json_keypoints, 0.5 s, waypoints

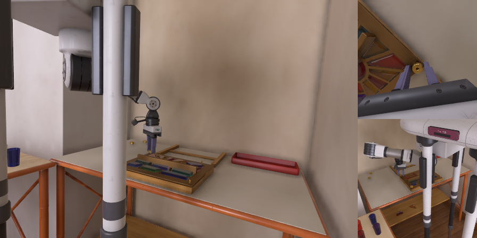R 643 -73 47, 0 0 -100, 74 68 0, 34. Base. Camera -271 -353 297, 98 16 -10, 17 -98 6
{"arm": {"points": [642.7, -72.3, 167.5, 622.7, -91.2, 47.6, 662.6, -54.4, 47.4]}, "base": [0.0, 0.0, 0.000]}

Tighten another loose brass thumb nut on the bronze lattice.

{"arm": {"points": [642.2, -72.6, 167.5, 648.0, -99.4, 47.5, 637.2, -46.2, 47.4]}, "base": [0.0, 0.1, 0.000]}
